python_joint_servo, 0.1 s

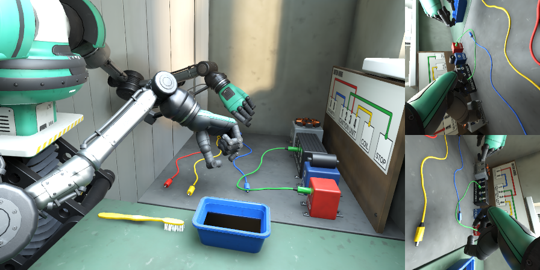R joints 19 27 -38 128 -2 -82 -3, 457 -103 81, 37 -39 -84, 77 63 4, 14, tips 17 26 106, 17 67 108, 7 44 74, -10 40 66, -21 39 59. L joints 31 43 -26 107 54 -59 -68, 568 194 94, 65 19 -74, -13 98 13, 15, tips 17 -26 107, 17 -68 108, 7 -44 74, -10 -40 66, -21 -39 60. Torso joints 274. Base. Camera 362 -631 329, 7 95 -32, 100 -7 1
right.servo_j([0.323, 0.466, -0.666, 2.240, -0.035, -1.429, -0.049])
right.gripper.move(0.014)
right.move_thumb(0.017, 0.026, 0.106)
right.move_index(0.017, 0.067, 0.108)
right.move_middle(0.007, 0.044, 0.074)
right.move_ring(-0.010, 0.040, 0.066)
right.move_little(-0.021, 0.039, 0.059)
left.servo_j([0.535, 0.745, -0.462, 1.859, 0.951, -1.033, -1.187])
left.gripper.move(0.015)
left.move_thumb(0.017, -0.026, 0.107)
left.move_index(0.017, -0.068, 0.108)
left.move_middle(0.007, -0.044, 0.074)
left.move_ring(-0.010, -0.040, 0.066)
left.move_little(-0.021, -0.039, 0.060)
torso.move(0.274)
base.move(0.000, 0.000, 0.000)

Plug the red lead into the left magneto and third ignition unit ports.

right.servo_j([0.282, 0.372, -0.779, 2.271, -0.280, -1.600, 0.084])
right.gripper.move(0.015)
right.move_thumb(0.017, 0.026, 0.107)
right.move_index(0.017, 0.068, 0.108)
right.move_ring(-0.010, 0.041, 0.066)
left.servo_j([0.332, 0.864, -0.328, 1.974, 0.932, -0.923, -1.063])
left.move_index(0.017, -0.068, 0.107)
left.move_middle(0.006, -0.044, 0.074)
left.move_little(-0.021, -0.039, 0.059)
